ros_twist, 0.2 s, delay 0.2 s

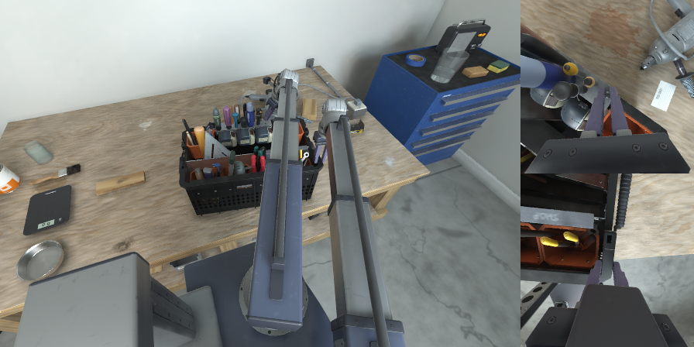R 415 588 239, 0 0 -100, 99 -17 0, 21. L 303 884 259, -20 35 -91, 86 50 1, 9. Camera -15 75 934, 21 59 -78, 94 -33 0

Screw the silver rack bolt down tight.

right_twist: {linear: {x: 0.000, y: 0.000, z: 0.000}, angular: {x: 0.00, y: 0.00, z: 0.00}}
right_gripper: {position: 0.018}
left_twist: {linear: {x: 0.003, y: 0.000, z: 0.000}, angular: {x: 0.01, y: 0.01, z: -0.77}}
left_gripper: {position: 0.015}
